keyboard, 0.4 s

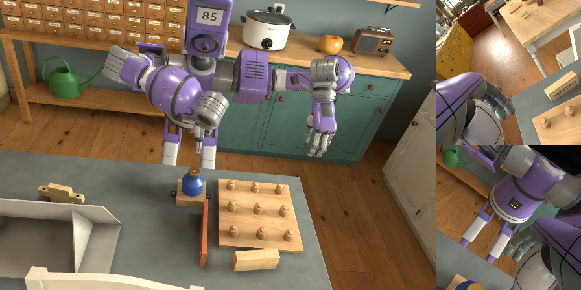R 33 645 805, 0 100 0, -1 0 100, 60, tips 14 9 125, 24 84 126, 6 84 125, -10 40 66. L 360 582 770, 0 100 0, -12 0 99, 46, tips 15 -16 125, 24 -77 126, 7 -77 126, -10 -40 66. Base. Camera 888, 9 62 78, 99 -14 0

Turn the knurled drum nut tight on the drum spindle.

esc
